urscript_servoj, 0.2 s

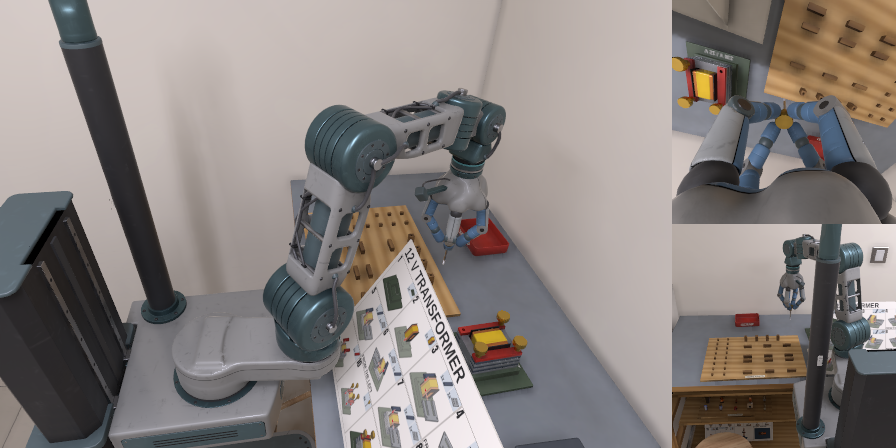R joints 6 -35 9 95 -2 76 -32, 539 162 198, 0 1 -100, 46 89 1, 21, tips 0 -19 157, 19 0 157, 0 20 157, -20 0 157. Torso joints 576. Base. Camera 186 -508 764, 13 79 -60, 99 -15 2
servoj([0.1094, -0.6190, 0.1518, 1.6549, -0.0335, 1.3327, -0.5541])
rq_move(222)
set_thumb([0.000, -0.019, 0.157])
set_index([0.019, 0.000, 0.157])
set_middle([0.000, 0.020, 0.157])
set_ring([-0.020, 0.000, 0.157])
set_torso([0.576])
set_base([0.000, 0.000, 0.0000])

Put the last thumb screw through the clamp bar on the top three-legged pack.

servoj([0.2154, -0.6153, 0.0955, 1.7346, -0.0181, 1.3170, -0.6828])
rq_move(246)
set_thumb([0.000, -0.014, 0.155])
set_index([0.011, 0.000, 0.153])
set_middle([0.000, 0.011, 0.152])
set_ring([-0.011, 0.001, 0.153])
set_base([0.000, 0.000, 0.0004])
